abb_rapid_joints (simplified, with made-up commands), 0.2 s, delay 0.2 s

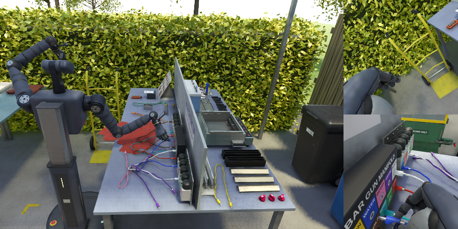R joints 20 15 76 101 -59 -90 98, 104 -725 127, -2 -56 -83, -100 4 0, 0, tips 16 36 124, 16 57 126, 7 45 63, -11 44 56, -22 42 51. L joints 129 33 -82 85 91 -99 52, 530 142 589, 0 0 -100, -100 0 0, 96, tips 15 12 123, 21 -106 124, 4 -106 125, -13 -107 122, -28 -104 102. Torso joints 760. Base. Camera -1353 -631 1081, 89 -7 -45, -6 -100 4
T_ROB_R: MoveAbsJ [19.7,14.8,75.8,101.3,-58.9,-90.0,97.9], v10, fine, tool0;
T_ROB_R: g_MoveTo 0.4;
T_ROB_R: Set_thumb [15.6,35.7,124.0];
T_ROB_R: Set_index [16.0,56.5,125.6];
T_ROB_R: Set_middle [6.8,45.5,62.7];
T_ROB_R: Set_ring [-10.6,43.7,55.7];
T_ROB_R: Set_little [-21.9,42.4,50.6];
T_ROB_L: MoveAbsJ [129.1,32.9,-82.4,85.0,91.1,-98.8,52.3], v10, fine, tool0;
T_ROB_L: g_MoveTo 96.0;
T_ROB_L: Set_thumb [15.1,12.0,123.1];
T_ROB_L: Set_index [21.1,-105.6,124.2];
T_ROB_L: Set_middle [4.0,-106.2,125.3];
T_ROB_L: Set_ring [-12.5,-106.9,121.5];
T_ROB_L: Set_little [-28.1,-104.4,102.2];
Set_torso [759.6];
Set_base [0.0,0.0,0.0];

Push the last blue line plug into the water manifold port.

T_ROB_R: MoveAbsJ [19.7,14.7,75.8,101.4,-58.9,-90.0,97.9], v10, fine, tool0;
T_ROB_R: g_MoveTo 0.0;
T_ROB_R: Set_thumb [20.6,50.6,119.0];
T_ROB_R: Set_index [18.4,40.6,119.7];
T_ROB_R: Set_middle [6.8,45.5,61.7];
T_ROB_R: Set_ring [-10.8,43.9,55.4];
T_ROB_R: Set_little [-21.4,42.4,50.7];
Set_base [0.1,0.0,0.0];
